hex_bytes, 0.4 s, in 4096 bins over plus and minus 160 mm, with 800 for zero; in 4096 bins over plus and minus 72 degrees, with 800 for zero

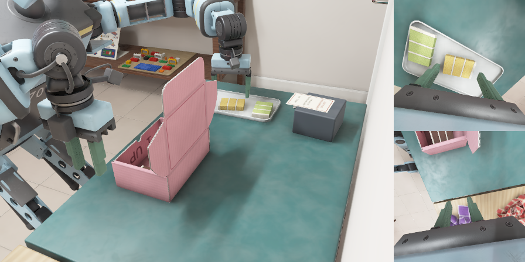R -205 385 514, 0 100 1, 91 0 -42, 36. L 80 531 1046, 0 100 0, -98 0 19, 88. Base. Camera 583, -3 54 84, 100 5 0

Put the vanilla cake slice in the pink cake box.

800800800800800800ACB80180094B7FE7FF80E329800800800
